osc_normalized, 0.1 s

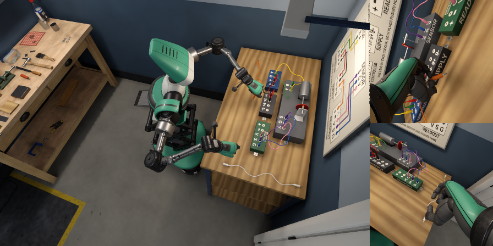R 419 -392 231, 0 35 -94, 100 -8 -3, 9, tips 18 30 107, 18 64 108, 6 44 74, -10 40 66, -22 39 60. L 596 70 87, 22 28 -93, -79 61 0, 0, tips 18 -36 106, 19 -56 108, 7 -45 63, -10 -43 56, -22 -42 51. Base. Camera 367 -881 1347, -16 48 -86, 99 12 -11

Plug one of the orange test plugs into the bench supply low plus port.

[0.000, 0.000, 0.000, 0.000, 0.000, 0.000, 0.80, 0.000, 0.000, 0.000, 0.000, 0.000, 0.000, 0.000, 0.000, 0.000, 0.000, 0.000, 0.000, 0.000, 0.000, 0.000, 0.024, -0.018, 0.016, 0.066, -0.067, -0.064, 0.99, 0.000, 0.000, 0.000, 0.000, 0.000, 0.000, 0.000, 0.000, 0.000, 0.000, 0.000, 0.000, 0.000, 0.000, 0.000, 0.000, 0.000, 0.000]
